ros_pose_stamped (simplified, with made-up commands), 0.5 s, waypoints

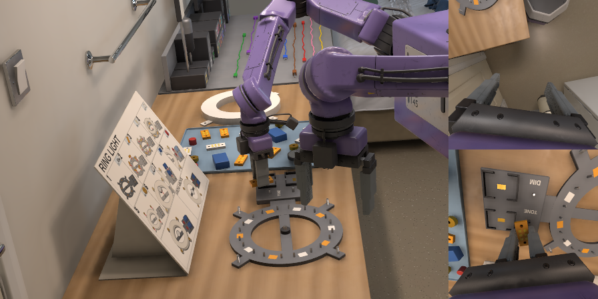R 444 -237 53, 0 0 -100, -2 100 0, 23. L 472 328 281, 0 0 -100, -72 69 0, 94. Base. Camera 855 1316 868, -19 -89 -41, -96 26 -12
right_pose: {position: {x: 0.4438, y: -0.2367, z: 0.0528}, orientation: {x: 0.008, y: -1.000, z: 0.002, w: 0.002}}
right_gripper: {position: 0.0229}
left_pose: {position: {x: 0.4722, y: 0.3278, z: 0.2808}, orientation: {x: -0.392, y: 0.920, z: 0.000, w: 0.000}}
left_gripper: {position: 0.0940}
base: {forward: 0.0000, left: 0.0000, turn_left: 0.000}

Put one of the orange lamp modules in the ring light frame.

right_pose: {position: {x: 0.4551, y: -0.1486, z: 0.0428}, orientation: {x: 0.011, y: -1.000, z: -0.001, w: 0.000}}
right_gripper: {position: 0.0170}
left_pose: {position: {x: 0.4715, y: 0.3281, z: 0.2807}, orientation: {x: -0.387, y: 0.922, z: 0.000, w: 0.000}}
